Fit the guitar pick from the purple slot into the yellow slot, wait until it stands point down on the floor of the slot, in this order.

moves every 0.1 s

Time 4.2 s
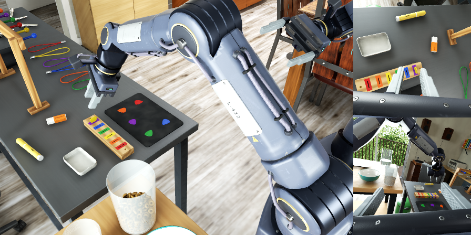C541 R561592428411507455455467583110e650528420 L435633424452588505459473587030e510548364

L491523517494485493500e479544532
L492524517494484494500e481550532
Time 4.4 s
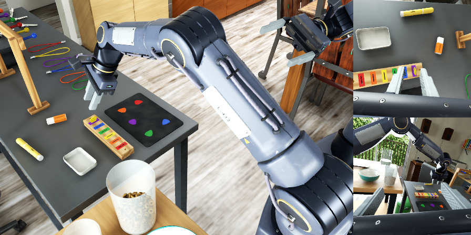C541 R561592428411507454455467583110e650528420 L433638428457590495447480583030e506558371

L493521514495486495500e485551529
L494518512496488496500e488552526
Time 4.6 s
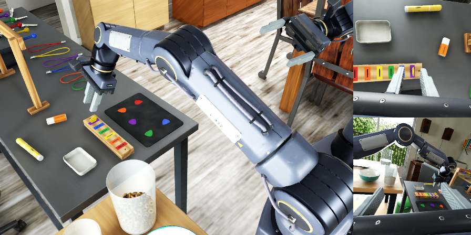C541 R561592428411507454455467583110e650528420 L432643431462592487438485577030e502569377

L496513508497491497500
L498510505498493498500
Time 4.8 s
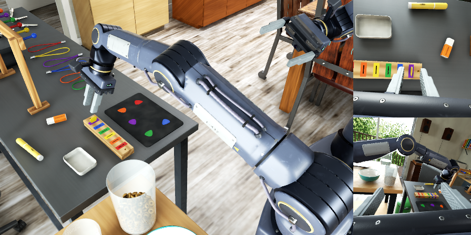C541 R561592428411507454455467583110e650528420 L431646433465592483433488573030e501579382

L499504502499496499500
L500501500
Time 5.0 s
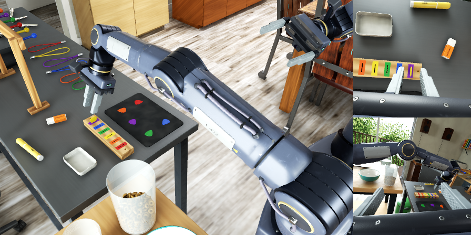C541 R561592428411507454455467583110e650528420 L431647434466592481431489572030e500584384

hold
hold
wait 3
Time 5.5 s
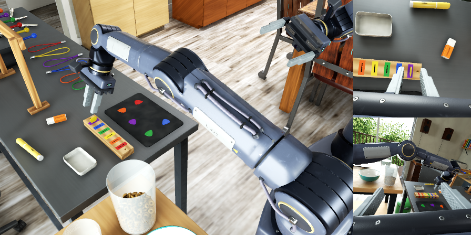C541 R561592428411507454455467583110e650528420 L431647434466592481431489572030e500584384

L501498498
hold
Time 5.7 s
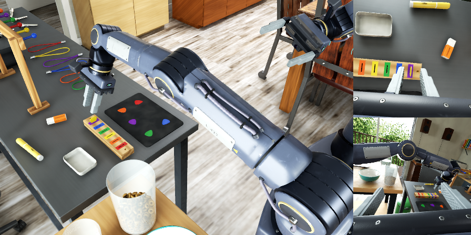C541 R561592428411507454455467583110e650528420 L431647434466592481431489572030e500584384

hold
L501499499
L501500499500500500496
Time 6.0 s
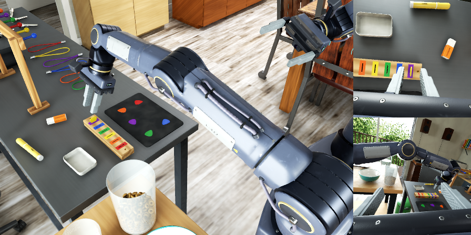C541 R561592428411507454455467583110e650528420 L431647433466592481431489572030e500584384

L501506500499500499500
L501516500498501498490
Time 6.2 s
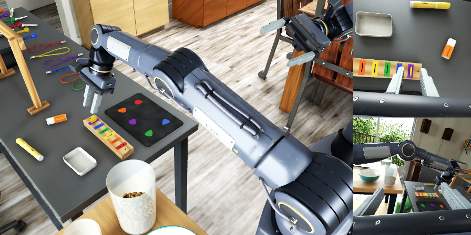C541 R561592428411507454455467583110e650528420 L431647434466592481431490572030e500586384

L501523500
L500522501499500499494
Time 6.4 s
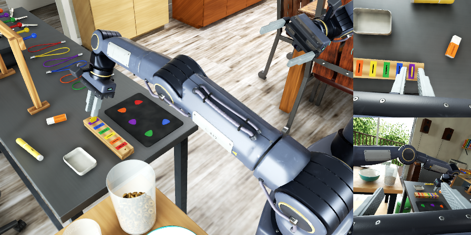C541 R561592428411507454455467583110e650528420 L431653434468592480432492573020e500590386

L500517500
L500513499
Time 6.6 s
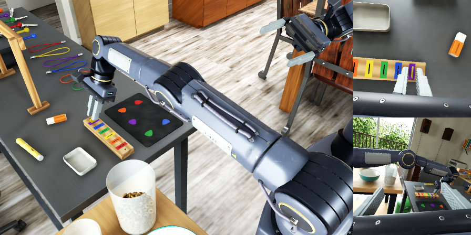C541 R561592428411507454455467583110e650528420 L431657434468593479432493573015e500595387

L500506499
hold
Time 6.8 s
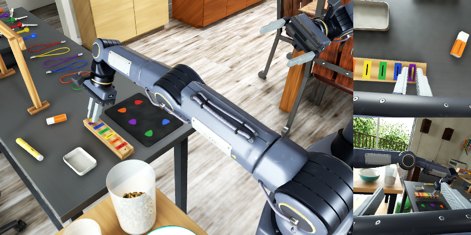C541 R561592428411507454455467583110e650528420 L431659434468593479431493572015e500596387

hold
L501499498501500501485
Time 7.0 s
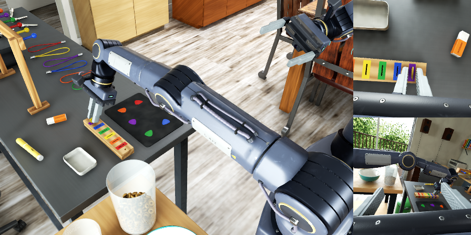C541 R561592428411507454455467583110e650528420 L431659435468592479432493572015e500596387

hold
L501498499500500500500
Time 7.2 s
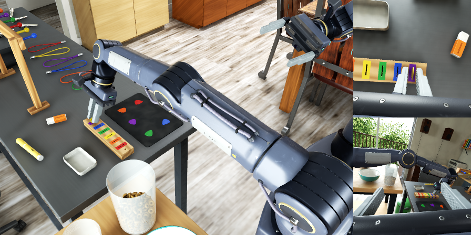C541 R561592428411507454455467583110e650528420 L431659434467592480432492572015e500594386

hold
hold
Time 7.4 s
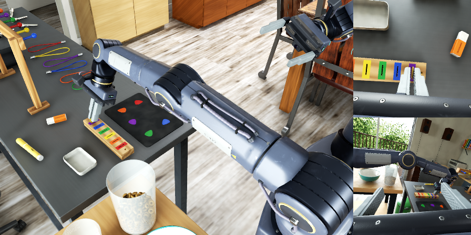C541 R561592428411507454455467583110e650528420 L431659435468592480432492572001e500595387

hold
hold
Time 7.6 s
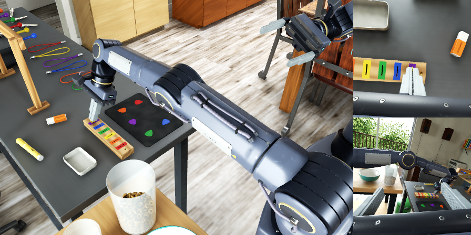C541 R561592428411507454455467583110e650528420 L431659435468592479432492573000e500595387

hold
L501498498
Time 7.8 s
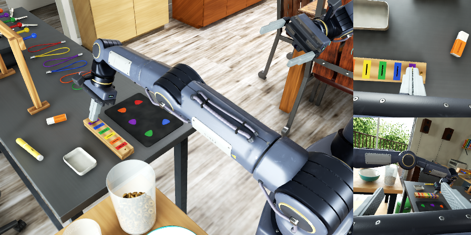C541 R561592428411507454455467583110e650528420 L431659435468592479432492573000e500595387

L501495498
L501491498
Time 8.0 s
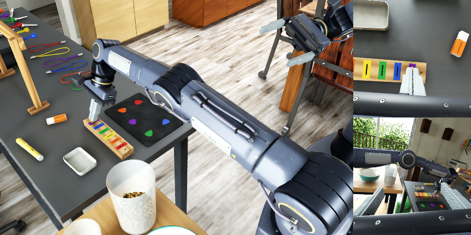C541 R561592428411507454455467583110e650528420 L431659435468593479432493573000e500595387

L502487497
L505482495
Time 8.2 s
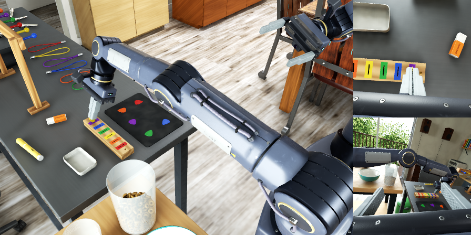C541 R561592428411507454455467583110e650528420 L431655434468592480432492572000e500593386

L510484491
L517489482497500499500
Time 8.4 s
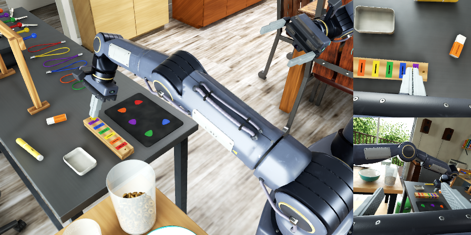C541 R561592428411507454455467583110e650528420 L433653432468592479432493573000e500586384

L525493474495500498500
L529498471495500498500
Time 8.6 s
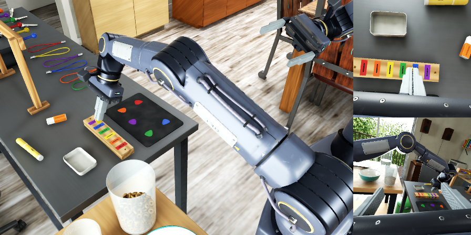C541 R561592428411507454455467583110e650528420 L439652426469592475432496573000e501576380

L528502472496500498500
L521505479
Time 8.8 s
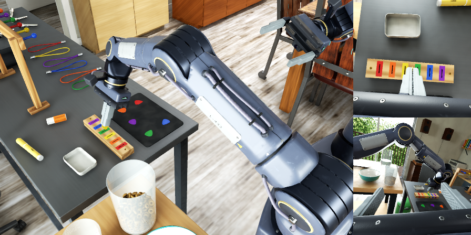C541 R561592428411507454455467583110e650528420 L445652420470592473432499573000e502569376

L512506489
L506506495
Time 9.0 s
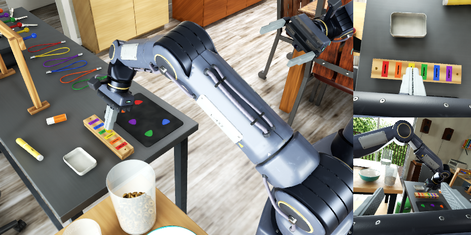C541 R561592428411507454455467583110e650528420 L446654419470592473432499573000e502566375

L502504498499500500500
hold
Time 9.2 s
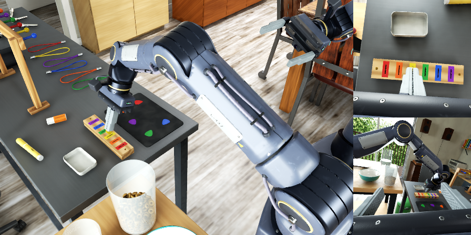C541 R561592428411507454455467583110e650528420 L446655418470591472432500573000e502566375

hold
hold
L500500500
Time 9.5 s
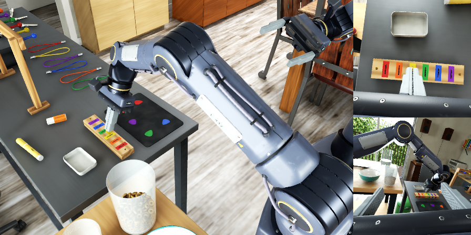C541 R561592428411507454455467583110e650528420 L446655419470591472432500573000e502567375

L499501500
L500501499500499499500
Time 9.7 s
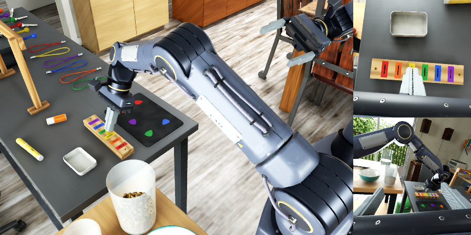C541 R561592428411507454455467583110e650528420 L446655419470591472431500573000e502567375

L501501499
L501503499
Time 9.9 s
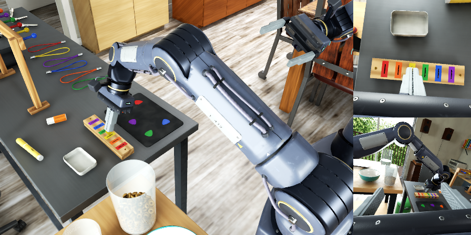C541 R561592428411507454455467583110e650528420 L446656419471592472431500572000e502568376

L500504499
hold
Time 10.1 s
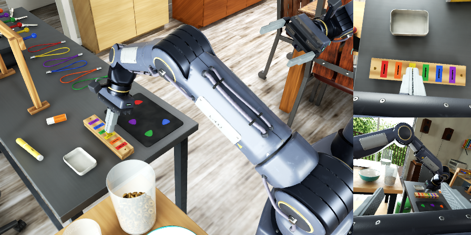C541 R561592428411507454455467583110e650528420 L446657419471592472431501572000e502568376

hold
hold
L501502499
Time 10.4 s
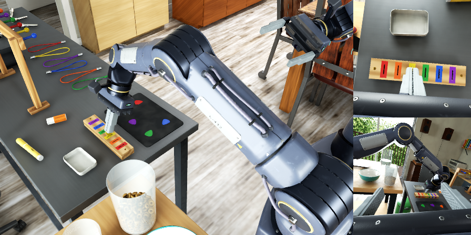C541 R561592428411507454455467583110e650528420 L446657419471592472431501572000e502568376

L501505499
L501504499
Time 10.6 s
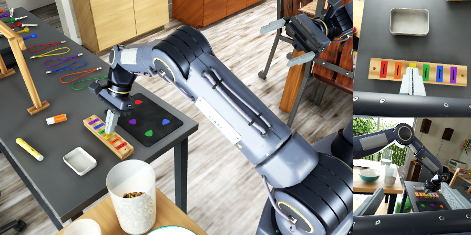C541 R561592428411507454455467583110e650528420 L446658419471592472431500572000e501569376

L500502499
hold
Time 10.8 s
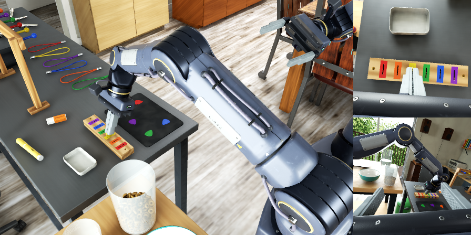C541 R561592428411507454455467583110e650528420 L446658419471592472431501572000e501569376

L501500499500500501520
hold
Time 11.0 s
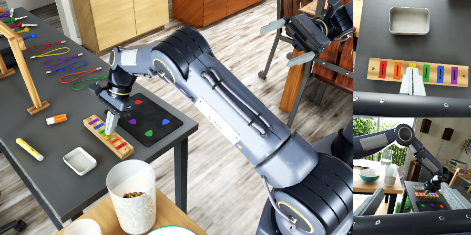C541 R561592428411507454455467583110e650528420 L446659419471591472431500572000e501569376

hold
hold
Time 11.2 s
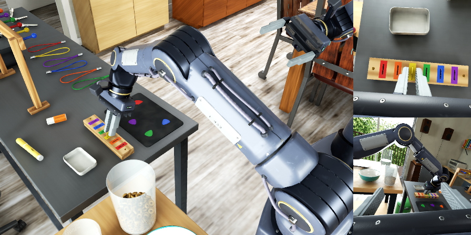C541 R561592428411507454455467583110e650528420 L446659419470591472431500572020e502569376

L500499499
hold
L501498500
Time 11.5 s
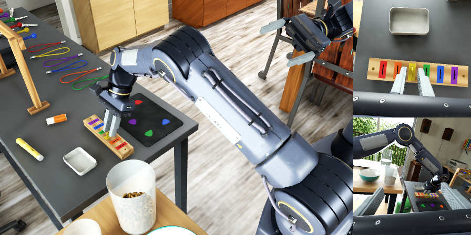C541 R561592428411507454455467583110e650528420 L446659419470591472431500572020e501569376

L501491500
L503483501
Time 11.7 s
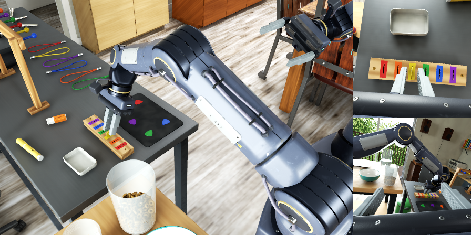C541 R561592428411507454455467583110e650528420 L446656419470591472431500572020e502568376

L506471505
L510463508
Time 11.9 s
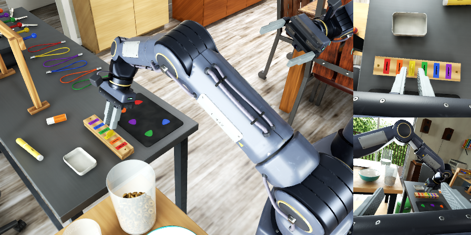C541 R561592428411507454455467583110e650528420 L448650420470591472431500572020e503566375

L512460511
L513465511
